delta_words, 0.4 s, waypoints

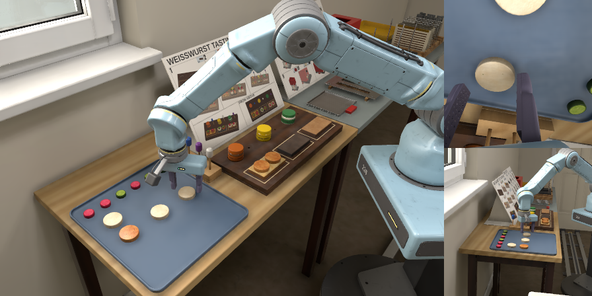R -114 608 709, 0 100 0, -98 0 20, 54. Camera 647, 0 57 82, 100 0 0

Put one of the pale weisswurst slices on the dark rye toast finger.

R right 2 down 19 away 2 close 1
